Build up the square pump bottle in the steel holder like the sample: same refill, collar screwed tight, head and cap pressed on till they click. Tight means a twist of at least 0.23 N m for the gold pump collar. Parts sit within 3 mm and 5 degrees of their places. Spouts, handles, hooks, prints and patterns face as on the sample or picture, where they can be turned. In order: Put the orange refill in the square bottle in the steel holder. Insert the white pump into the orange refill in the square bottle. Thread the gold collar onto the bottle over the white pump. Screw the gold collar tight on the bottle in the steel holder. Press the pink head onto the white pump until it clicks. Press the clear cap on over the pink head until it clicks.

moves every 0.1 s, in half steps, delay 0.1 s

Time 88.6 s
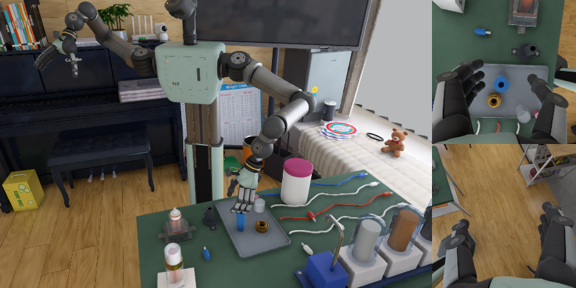C529 R334571552479574436403476504126t500425645i523574647m500574647r477574647e350554662 L520670455464592487471502596078t500552646i523456647m500456647r477457647e590601523

L584538505514498464500t500501500i500501500m500501500r500501500e482468471
L574548505512498465500t500498500i500503500m500503500r500504500e477468467
L563560503510498469500t500500499i500501500m500501500r500501500e473480468
L551566503509498474500t500496499e470504475
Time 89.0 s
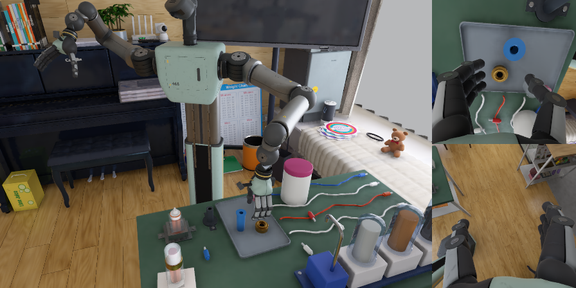C529 R334571552479574436403476504126t500425645i523574647m500574647r477574647e350554662 L540682456492600497469500595071t500548645i523459647m500459647r477460647e585593516

L531552503506498484500t500496500e476512483
L515536504503500491500t500500499e483512490
L507514503t500497500i500502500m500502500r500501500
Lt500498500i500501500m500500499r500499500
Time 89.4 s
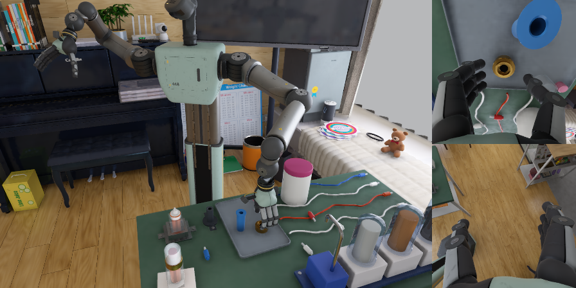C529 R334571551479574436403476504126t500425645i523574647m500574647r477574647e350554662 L544691456500600501469499595068t500545645i523459647m500459647r477460647e582596514

Lm500501500r500501500
Lt500498500m500499500r500499500
hold
hold
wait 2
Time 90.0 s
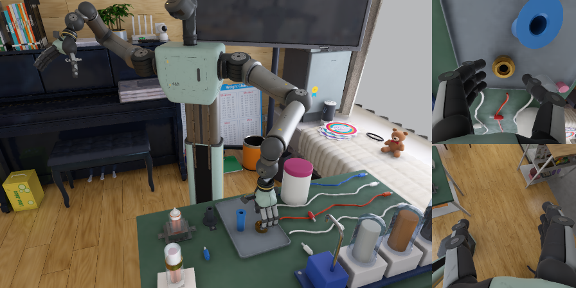C529 R334571552479574436403476504126t500425645i523574647m500574647r477574647e350554662 L544691456500600500469500595066t500543645i523460647m500459647r477459647e582596514

hold
L501510502
L501522502
L501534502
L500540500497498500500t500498500i500502500m500502500r500502500
L501534502t500495500i500505500m500505500r500505500
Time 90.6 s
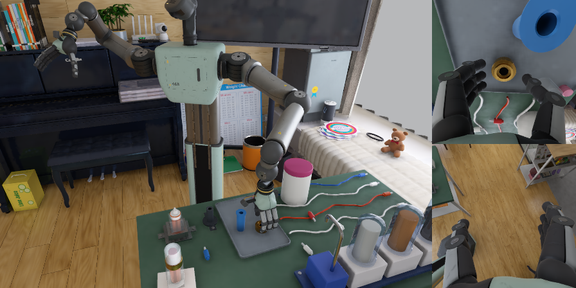C529 R334571552479574436403476504126t500425645i523574647m500574647r477574647e350554662 L544695456500600500469500595066t500543645i523460647m500459647r477459647e581598513

L501520502t500491500i500508500m500509500r500509500
L501510502t500489500i500511500m500511500r500511500
Lt500488500i500512500m500512500r500512500
Lt500488500i500512500m500512500r500512500
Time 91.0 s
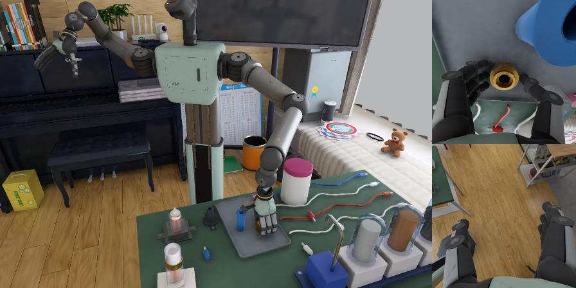C529 R334571552479574436403476504126t500425645i523574647m500574647r477574647e350554662 L544701456500600499468501595052t500536645i523466647m500467647r477467647e580600513

Lt500498499i500500499m500502499r500500499
Lt500492498i500500499m500506498r500500499
Lt500486496i500502498m500510497r500502499
Lt500484495i500505498m500511497
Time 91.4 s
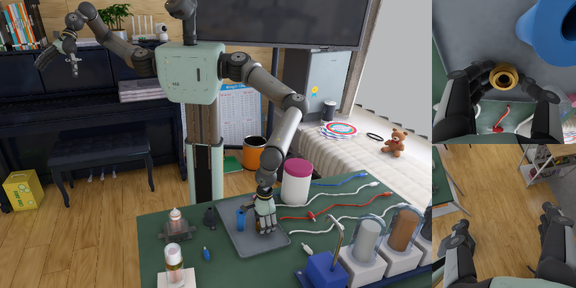C529 R334571552479574436403476504126t500425645i523574647m500574647r477574647e350554662 L544701456500600499468501595047t500532645i523473646m500468647r477473646e580600513

Lt500483495i500507498m500515497r500507498
L501496502i500507499m500517497r500506499
L501486502m500518497
L498470501
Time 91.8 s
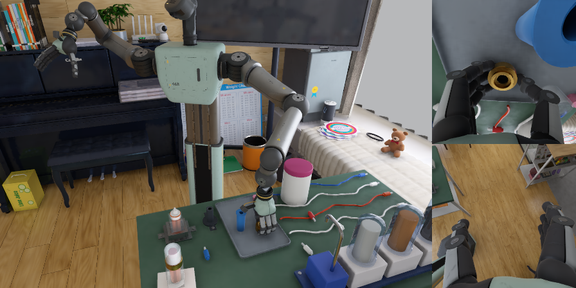C529 R334571552479574436403476504126t500425645i523574647m500574647r477574647e350554662 L544701456500600499468501595045t500529644i523475645m500467647r477476645e580600513

L491444501500502500500r500504499
L486420500e505460494
L477406502500502500500e499442484
L466404500501504502500e493428480
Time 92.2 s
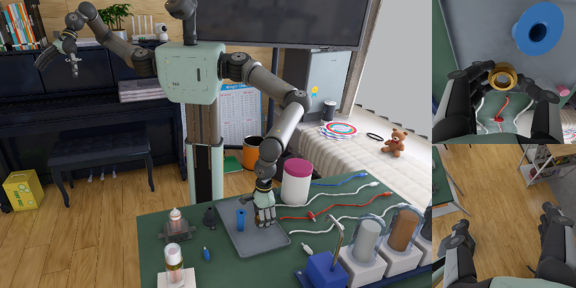C529 R334571552479574436403476504126t500425645i523574647m500574647r477574647e350554662 L543689456500600499469501595044t500530644i523476646m500467647r477477646e581595513

L451406500501506502500e482428474
L440414498502508499500e468432471
L427428497502510499500e454434466
L414442496500510500500e444434466
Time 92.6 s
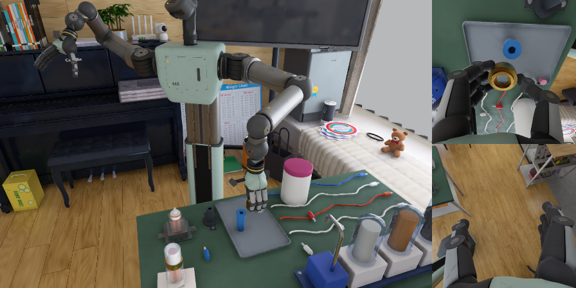C529 R334571552479574436403476504126t500425645i523574647m500574647r477574647e350554662 L530667455500600499474501596044t500530644i523476646m500467647r477477646e576576507

L404456496500512500500e428438463
L400470497500512500500e419446464
L400484497500512500500e414458467
L398496498501512502500e413480470
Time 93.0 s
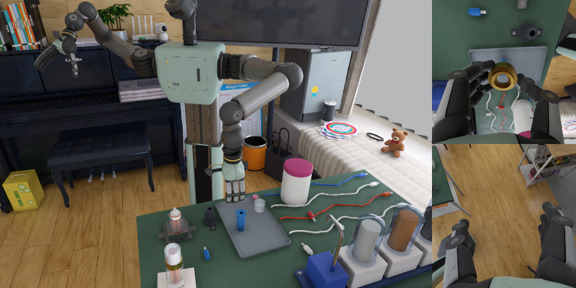C529 R334571552479574436403476504126t500425645i523574647m500574647r477574647e350554662 L512659454500600499481501598044t500530644i523476646m500467647r477477646e564566501

L397506496501514502500e410498472
L400512497500514500500
L401518498498512501500
L398522498498512501500
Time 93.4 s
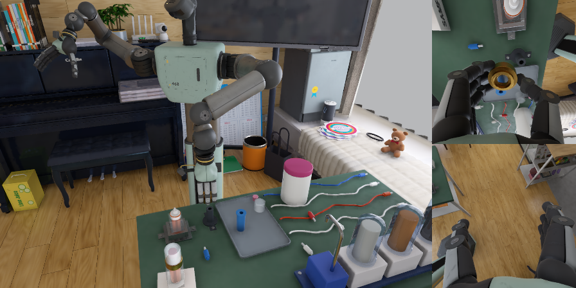C529 R334572552479574436403476504126t500425645i523574647m500574647r477574647e350554662 L489660453501600500491500600044t500530644i523476646m500467647r477477646e544564495

L406522498498512501500
L418520498498510501500
L443516498501508502500
L466508500501506502500
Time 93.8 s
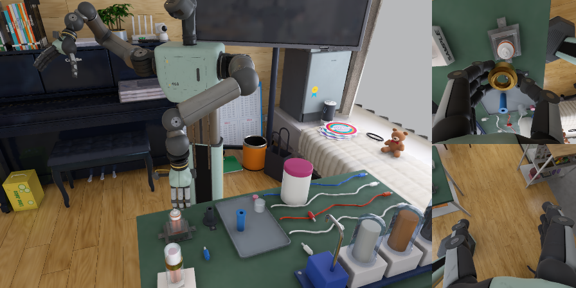C529 R334572552479574436403476504126t500425645i523574647m500574647r477574647e350554662 L468665452501600500500500600044t500530644i523476646m500467647r477477646e525569493

L488502501498502501500
hold
L504498502
hold
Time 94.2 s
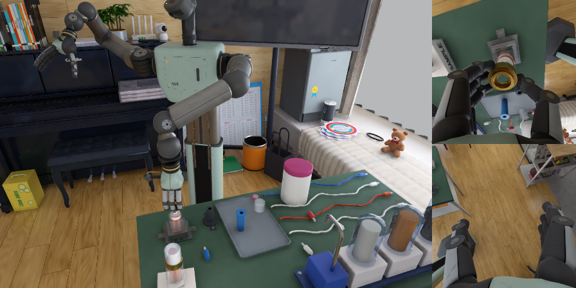C529 R334571552479574436403476504126t500425645i523574647m500574647r477574647e350554662 L463667452500600500502500600044t500530644i523476646m500467647r477477646e520570493

hold
hold
hold
hold
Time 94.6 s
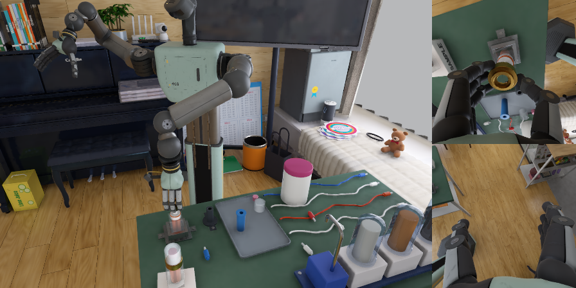C529 R334572552479574436403476504126t500425645i523574647m500574647r477574647e350554662 L463667452500600500502500600044t500530644i523476646m500467647r477477646e519570493

hold
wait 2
L504498502
hold
L504498502
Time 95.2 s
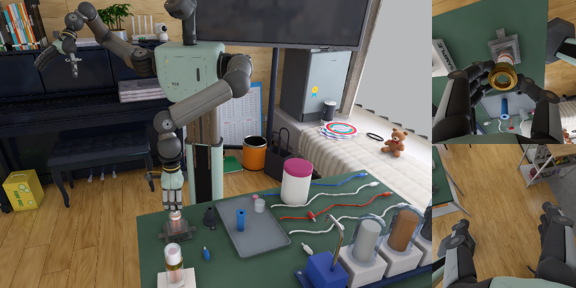C529 R334572552479574436403476504126t500425645i523574647m500574647r477574647e350554662 L463667452500600500502500600044t500530644i523476646m500467647r477477646e520570493

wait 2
L501508504498500501500e496498501
L499520508496500501500
L497526509496500501500
L499530508496500501500
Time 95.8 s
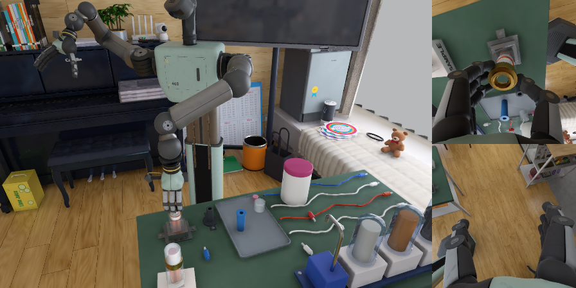C529 R334571552479574436403476504126t500425645i523574647m500574647r477574647e350554662 L463669452500600498502502600044t500530644i523476646m500467647r477477646e520570493

L499524506
L502520503t500485497m500518496
L504516502
L504516502
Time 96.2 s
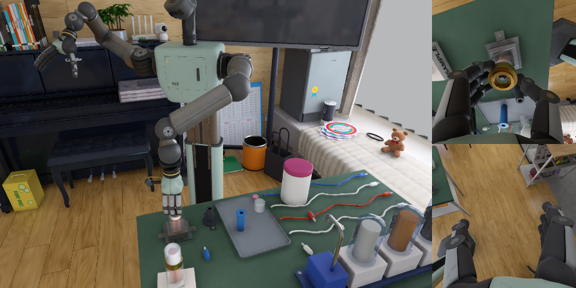C529 R334571552479574436403476504126t500425645i523574647m500574647r477574647e350554662 L462675453500600496502504600045t500530644i523476646m500468647r477477646e520574493

L501516502
L501514502
hold
L504500502
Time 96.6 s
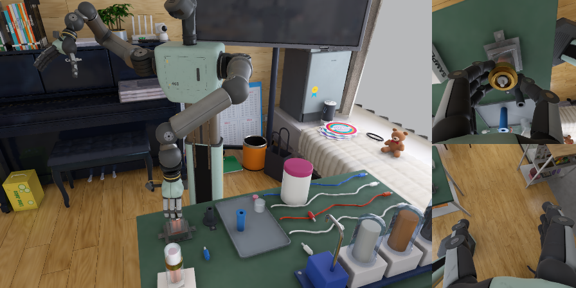C529 R334572552479574436403476504126t500425645i523574647m500574647r477574647e350554662 L462678453500600496502504600045t500530645i523476646m500468647r477477646e519576493

L504500502
hold
L504500502498504501500
L504500502498522501500
L504500502500546500500
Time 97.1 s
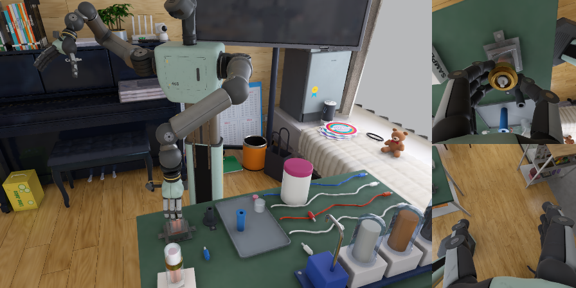C529 R334572552479574436403476504126t500425645i523574647m500574647r477574647e350554662 L462679453499600496505504600045t500530645i523476646m500468647r477477646e520576493

L506500501500574500500e494480502
Re500496497 L506500501500594500500
L506500501500602500500
L504500499501604502500e491492501
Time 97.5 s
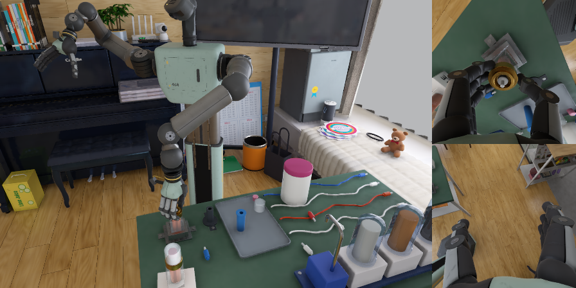C529 R334571552479574436403476504126t500425645i523574647m500574647r477574647e350554662 L462678453498600497560503580045t500530645i523476646m500468647r477477646e518570493

L504500499501604502500
L504502499500604500500e493504500
L504500499500604500500e493512500
L504500499501604502500e493512500
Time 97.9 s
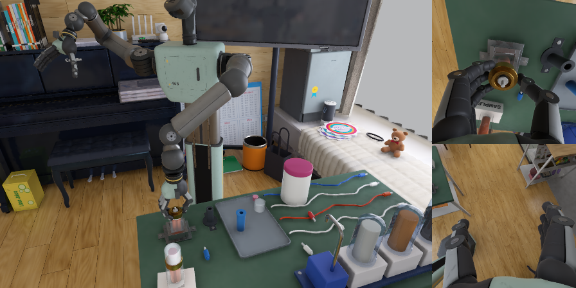C529 R334572552479574436403476504126t500425645i523574647m500574647r477574647e350554662 L462679453496600500599504513045t500530645i523476646m500468647r477477646e517571493

L504502499500604500500e490510500
L504502499500604500500
L504500499500604500500e476502504
L502500499500602500500e483508500
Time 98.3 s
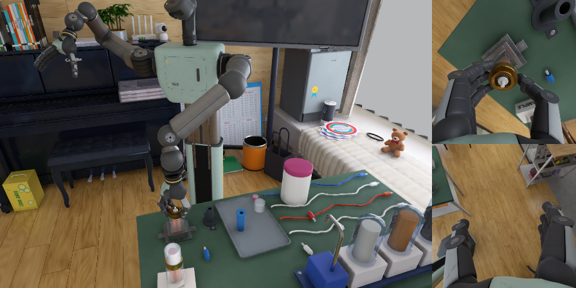C529 R334572552479574436403476504126t500425645i523574647m500574647r477574647e350554662 L463679452497600503585504447044t500530645i523476646m500468647r477477645e516571494

L500502500500602500500e483514500
L503502500500604500500e482510503
L503502500500604500500e481506504
L502500503500604500500e482506505
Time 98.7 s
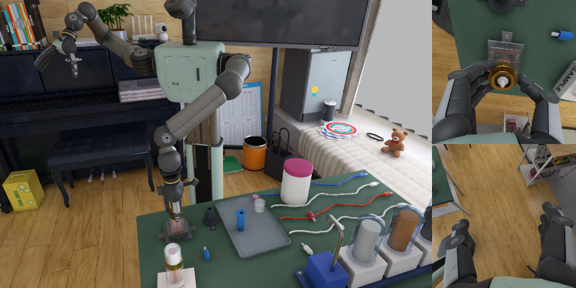C529 R334572552479574436403476504126t500425645i523574647m500574647r477574647e350554662 L462679452500600504522504403044t500530645i523476646m500468647r477477645e513572494

L502502503500604500500e485504503
L502502503500604500500e486506505
L504500502502606499500e485506503
L504500502502602499500
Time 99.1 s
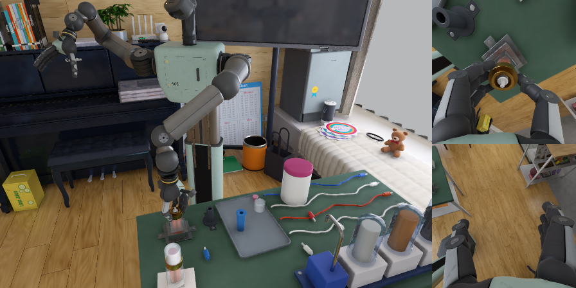C529 R334572552479574436403476504126t500425645i523574647m500574647r477574647e350554662 L461679452502600502446503416044t500530645i523476646m500468647r477477645e511572494

L502502503500604500500e493494500
L503500505500604500500e502506499
L505500504500604500500e504508499
L505500504500604500500e504498499
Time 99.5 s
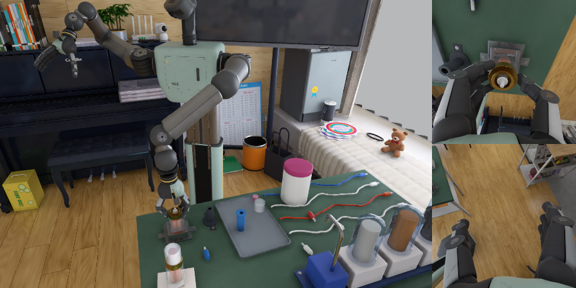C529 R334572552479574436403476504126t500425645i523574647m500574647r477574647e350554662 L461679453504600500401504488044t500530645i523476646m500468647r477477646e511572494

L505500504500604500500e504494499
L504500502500604500500
L504500502500604500500
L504500502499600498500t500488497i500504499m500513497r500503499
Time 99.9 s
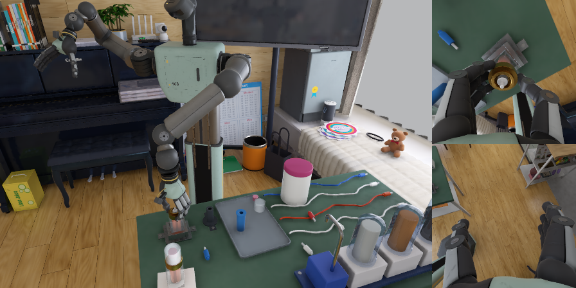C529 R334571552479574436403476504126t500425645i523574647m500574647r477574647e349554662 L461679453502600498416503554044t500530645i523476646m500468647r477477646e512570494

L504500502500582500500t500496499i500501499m500505499r500501499
L504500502500560500500t500501500i500499500m500499500r500499500
L504500502500532500500
Lt500501500i500499500m500499500r500499500
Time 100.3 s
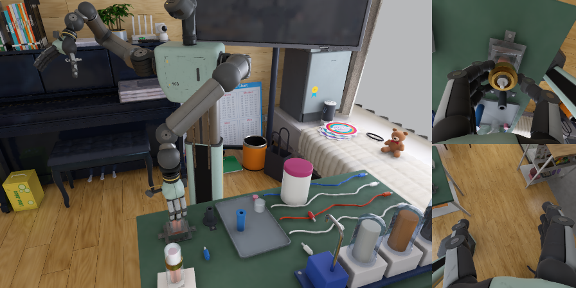C529 R334572552479574436403476504126t500425645i523574647m500574647r477574647e349554662 L462679453501600497464504593046t500531645i523475646m500467647r477477645e511565495

Lt500501500i500499500r500499500
L503498500498500501500t500503500i500497500m500497500r500496500
Lt500507500i500490500m500493499r500490500
Lt500511500i500486501m500491500r500487501
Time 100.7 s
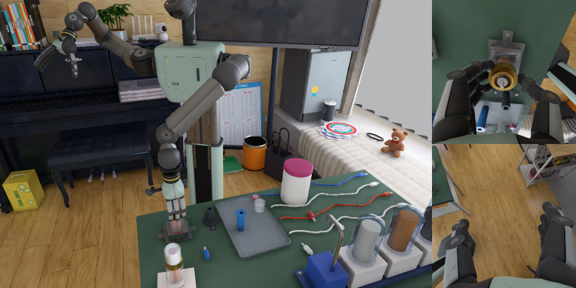C529 R334572552479574436403476504126t500425645i523574647m500574647r477574647e349554662 L462679453500600496468504595051t500533645i523473646m500465647r477474646e512564495

Lt500508500i500489501m500495500r500489501
Lt500504500m500499500
L502498503500496500500i500498500m500502500
L501500502500476500500
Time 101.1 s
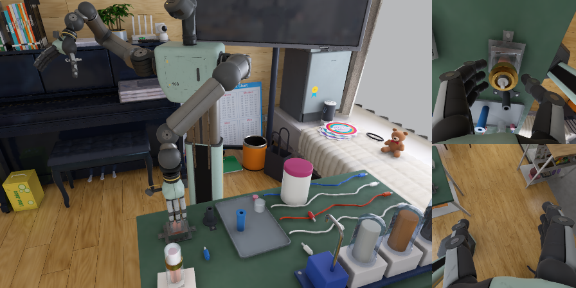C529 R334571552479574436403476504126t500425645i523574647m500574647r477574647e350554662 L462679453500600496468504595065t500541645i523461647m500458647r477463646e512564495

L501500502500450500500r500499500
L501498502500424500500
L502498499500404500500
L502498499500394500500
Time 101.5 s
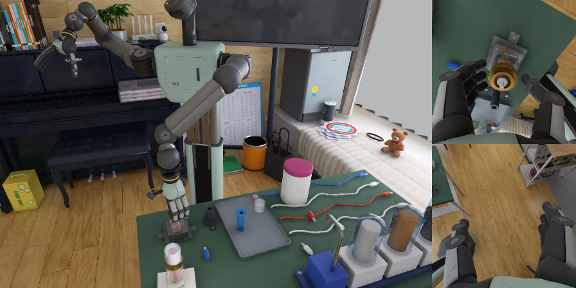C529 R334571552479574436403476504126t500425645i523574647m500574647r477574647e350554662 L462679453502600497437504578063t500541645i523461647m500460647r477462647e512567495

L503500500499394498500
L503500500499394498500
L503498500500392500500
L504498499500392500500
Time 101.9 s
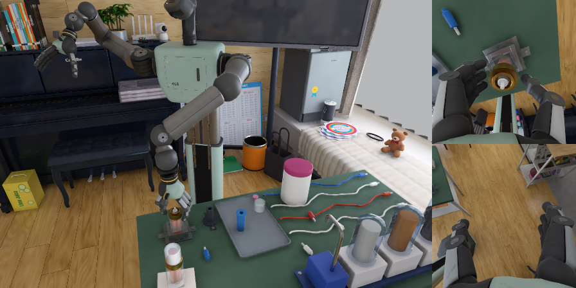C529 R334572552479574436403476504126t500425645i523574647m500574647r477574647e350554662 L461680453504600499400504508063t500541645i523461647m500460647r477461646e512574494

L504500499500394500500
L504500499499392498500
L504498499499394498500e493514500
L504498502500392500500e501506502
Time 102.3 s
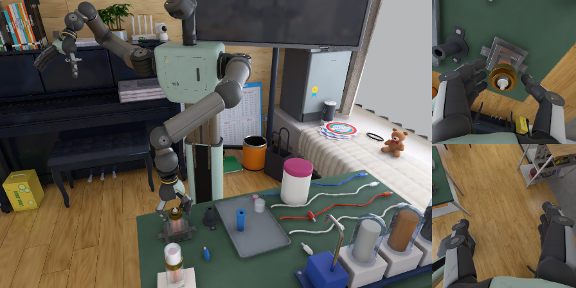C529 R334571552479574436403476504126t500425645i523574647m500574647r477574647e350554662 L462679452503600502426504433063t500541645i523461647m500460647r477461646e513581494

L506498501500394500500e502504499
L507500503500394500500e506502498
L507498503499392498500
L505498504499394498500e509504499
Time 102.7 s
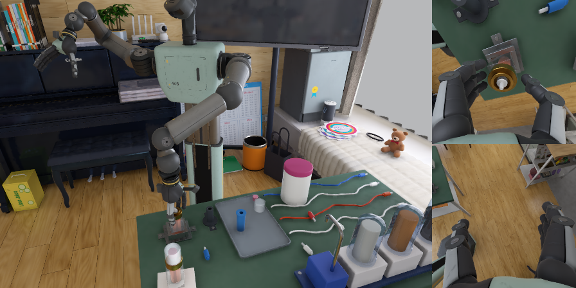C529 R334571552479574436403476504126t500425645i523574647m500574647r477574647e350554662 L462680452501600504498504400063t500541645i523461647m500460647r477461646e514581494

L505498504500392500500e513498498
L504498502500392500500e513500498
Re502496499 L503500505500394500500e512502499
L503498505499394498500
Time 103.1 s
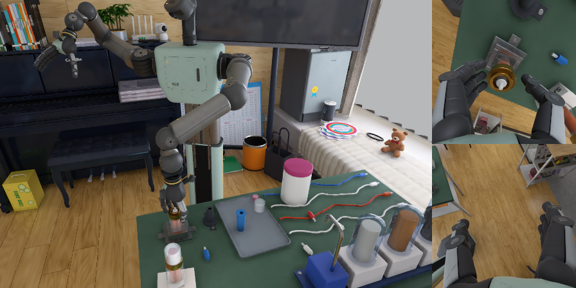C529 R334572552479574436403476504126t500425645i523574647m500574647r477574647e349555662 L463680452498600504572504430063t500541645i523461647m500460647r477461646e518582493

L505496504497392500500e512504496
L505502507500394500500e513506501
L502496503498394501500e508502497
L501498504500392500500e503500500
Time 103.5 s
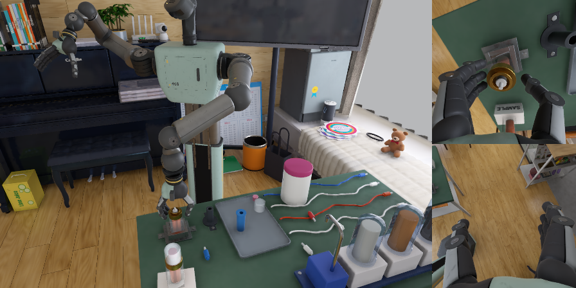C529 R334571552479574436403476504126t500425645i523574647m500574647r477574647e350554662 L463679453496600501600504503063t500541645i523461647m500460647r477461646e522583493

L500498503500392500500e498500501
L501498504500392500500e494498499
L501498504500394500500
L500498503499394498500e490504502
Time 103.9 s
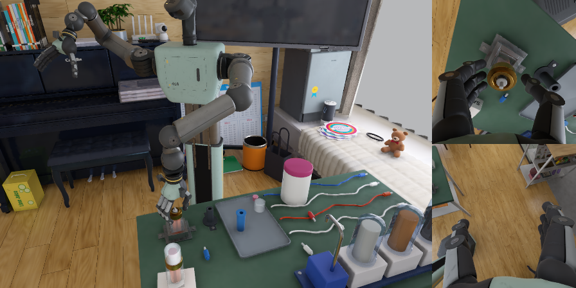C529 R334572552479574436403476504126t500425645i523574647m500574647r477574647e350554662 L463680453497600498565504576063t500541645i523461647m500460647r477461646e522582493

L501500502499396498500t500498500i500502500m500502500r500502500
L500496503498414501500t500495500i500505500m500505500r500505500e490508500
L502498503500438500500t500491500i500509500m500509500r500509500
L504500502500466500500t500489500i500511500m500511500r500511500
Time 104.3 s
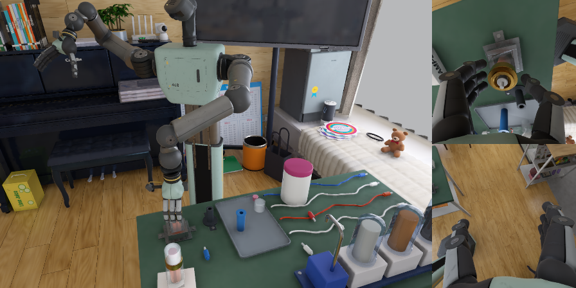C529 R334571552479574436403476504126t500425645i523574647m500574647r477574647e350554662 L462679453499600496496504600060t500540645i523462647m500462647r477463647e521584493

Lt500488500i500512500m500512500r500512500
Lt500495500i500503500m500501499r500503500
Lt500495498i500500499m500504498
L503498500500504500500t500489497i500502499m500508498r500501499
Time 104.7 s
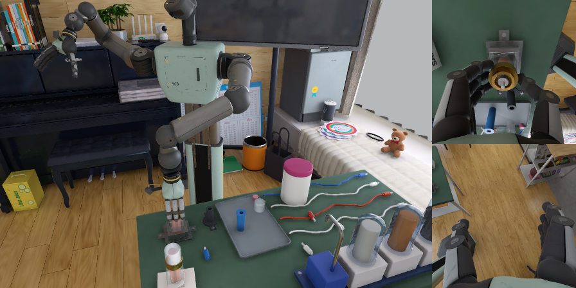C529 R334572552479574436403476504126t500425645i523574647m500574647r477574647e350554662 L462679453500600496481504598046t500532645i523474647m500468648r477474647e521585493

L503498500500524500500t500485495i500505498m500512497r500505498
L504498502500550500500
L506498501500576500500t500484496i500508498m500516497r500506499
L506498501501596502500m500517497e499476498
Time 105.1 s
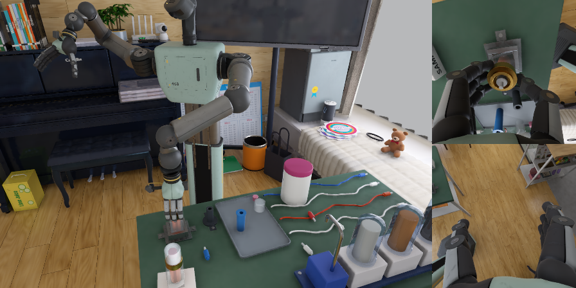C529 R334572552479574436403476504126t500425645i523574647m500574647r477574647e350554662 L462680453500600496501504600045t500529644i523474646m500466647r477476645e521584493

L506498501501606502500
L506498501500608503500
L504498502501606502500
L504498499500608500500e483474500
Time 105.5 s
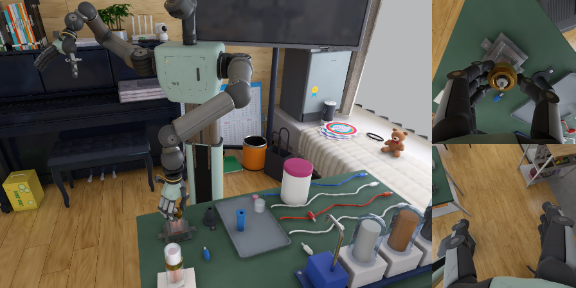C529 R334572552479574436403476504126t500425645i523574647m500574647r477574647e350554662 L462680453497600498570504572044t500529644i523475646m500467647r477477645e522579493

L504498499500608500500
L503498500500606500500
L503498500500606500500
L504498499500606500500
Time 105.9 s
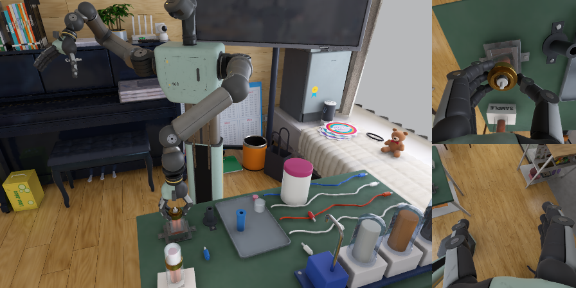C529 R334572552479574436403476504126t500425645i523574647m500574647r477574647e350554662 L462680453496600501600504498044t500529644i523475646m500467647r477477645e518574493

L504498499500608500500e476498504
L502498499500608500500e481510501
L500498500500606500500e480508502
L501498502500606500500e479510505
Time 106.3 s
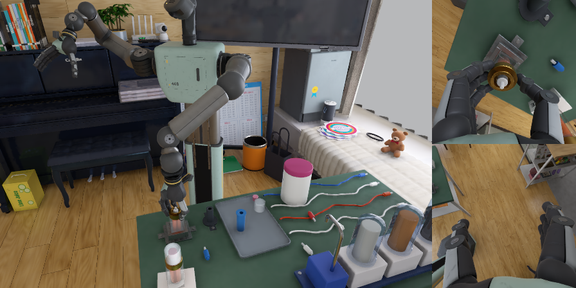C529 R334571552479574436403476504126t500425645i523574647m500574647r477574647e350554662 L462680452498600503567504426044t500529645i523475646m500467647r477477645e515572494

L501498502500606500500
L501498502500608500500e479506505
L501498502500608500500e482506503
L502500503500606500500e487506502
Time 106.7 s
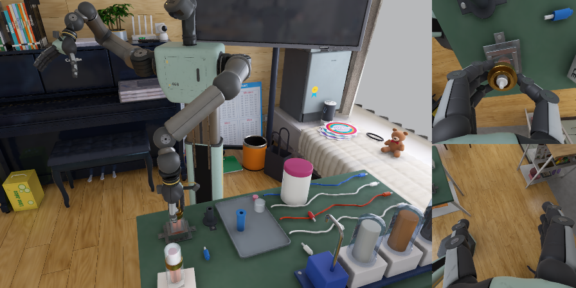C529 R334571552479574436403476504126t500425645i523574647m500574647r477574647e350554662 L462680452501600504492504400044t500529645i523475646m500467647r477477645e511573494

L502500503500608500500e486506505
L502500503500608500500e491504501
L503498505500606500500e494498502
L503498505500606500500e497494500
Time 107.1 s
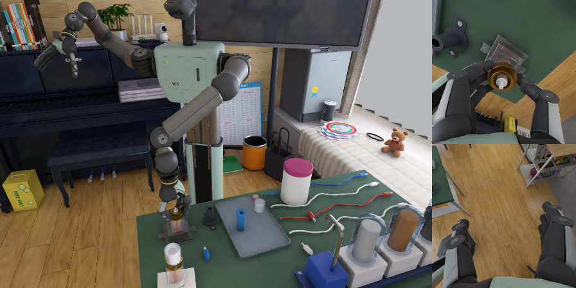C529 R334572552479574436403476504126t500425645i523574647m500574647r477574647e350554662 L461680452503600502422504438044t500529645i523475646m500467647r477477645e510573494

L503500505500606500500e500502500
L503500505500608500500e503500498
L505498504500606500500
L506498501500606500500e498482501
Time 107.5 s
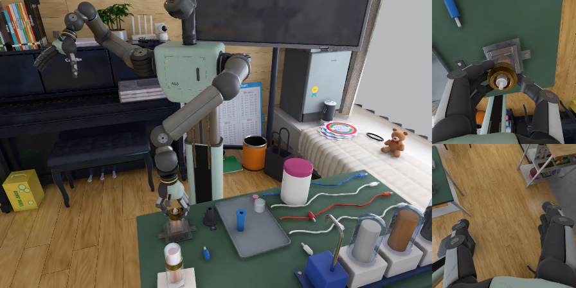C529 R334572552479574436403476504126t500425645i523574647m500574647r477574647e349554662 L461680453503600499401503514044t500529645i523475646m500467647r477478645e511572494

L506498501500610500500
L504498499498608501500t500486496i500507499m500511498r500499500
L502500499498590501500t500496499i500503500m500502500
L497498500498570501500t500501500i500501500m500497500
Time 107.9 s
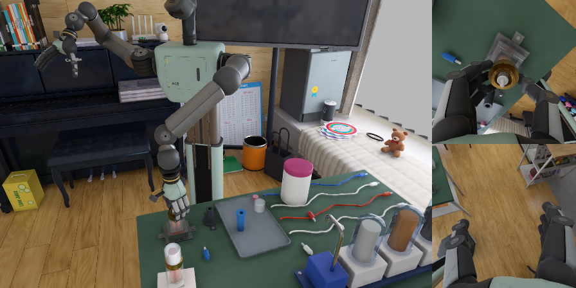C529 R334571552479574436403476504126t500425645i523574647m500574647r477574647e349554662 L463680454502600497439504579043t500530645i523472646m500470647r477480645e512567495

L494498499501540502500t500501500r500499500
L496500501501516502500t500501500i500502499m500496500r500498500
Lt500501500i500501499m500497500r500498500
Lt500504500i500499499m500496500r500496500
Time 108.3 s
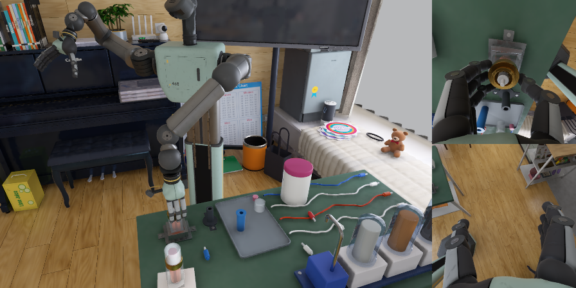C529 R334572551479574436403476504126t500425645i523574647m500574647r477574647e349554662 L462680453501600496467504594047t500532645i523471647m500467647r477479645e511565495

Lt500508500i500492500m500493500r500490501
Lt500511500i500490500m500492500r500485501
Lt500507500m500495500r500487501
Lt500503500m500498500r500491501
